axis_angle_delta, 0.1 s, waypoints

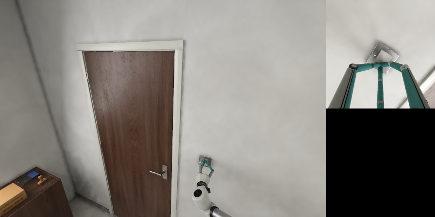R 946 -89 1260, 99 -11 0, 11 99 -3, 0, tips 0 -7 199, 5 2 200, -5 2 200. Base. Camera 78 15 1983, 91 20 -36, 22 -98 0

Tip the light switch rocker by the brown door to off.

position: 0.9 -0.2 0.1; rotation: 0.30 0.49 0.82 0.1; gripper: 0.0; thumb: 0.0 0.4 -0.1; index: -0.5 -0.4 -0.2; middle: 0.6 -0.4 -0.3
base: 0.0 0.1 0.1
